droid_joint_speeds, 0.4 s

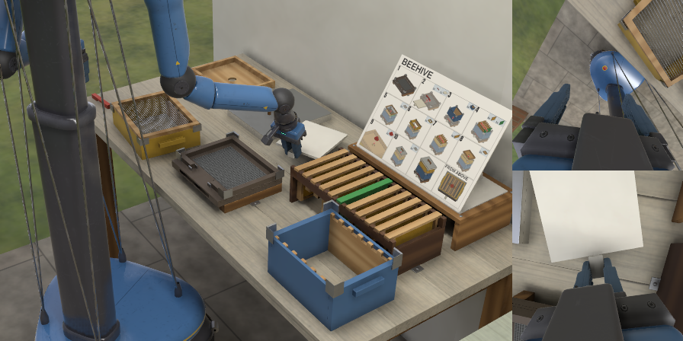R joints 48 -2 79 14 -62 -43, 374 -468 60, 33 -5 -94, -16 -99 0, 23. L joints 4 -36 139 0 -103 -4, 215 227 239, 0 1 -100, 0 -100 -1, 94. Torso joints 818. Base. Camera -1621 -1274 1381, 76 36 -54, 43 -90 1

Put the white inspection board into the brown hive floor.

[0.23, -0.32, 0.65, 0.16, -0.56, -0.81, 1.00, 0.00, 0.00, 0.00, 0.00, 0.00, 0.00, 0.00, 0.000, 0.000, 0.000, 0.000]
